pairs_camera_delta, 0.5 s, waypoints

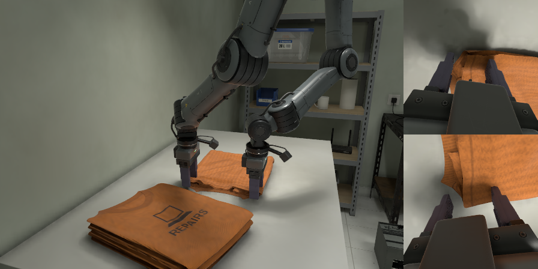R 174 172 1021, 3 93 36, 33 -35 88, 68. L -41 150 1100, 4 93 38, 33 -37 87, 55. Base. Camera 459, 1 -97 -26

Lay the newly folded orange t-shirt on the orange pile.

R: position x=+0 y=+4 z=+1 rotation rx=-0.1 ry=-0.2 rz=+0.8 | L: position x=+0 y=+4 z=+1 | base forward=-1 left=-1 turn_left=+0.0
